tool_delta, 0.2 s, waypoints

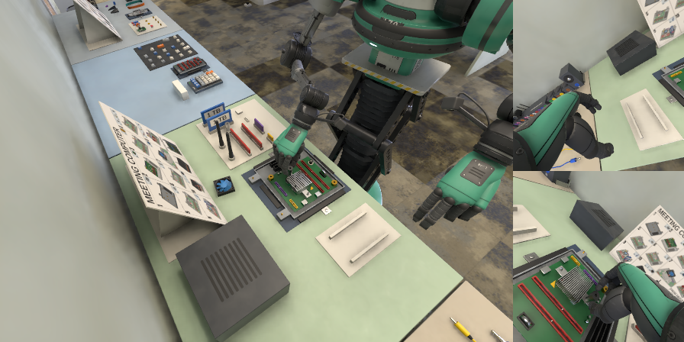R 72 650 516, -5 100 -6, -67 -7 -74, 12, tips 15 28 124, 15 66 126, 7 44 70, -10 40 63, -21 40 57. L 337 491 274, -1 100 0, 73 0 68, 68, tips 15 -5 125, 23 -88 126, 6 -89 126, -10 -40 66, -21 -39 59. Base. Camera 703, -4 79 61, 100 5 0

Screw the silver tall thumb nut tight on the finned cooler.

R500500500t500499500i500500500m499499503r500500502l500499503 L500500500500500500499t500500500i500500500m500500500r500500500l500500499 B500500500
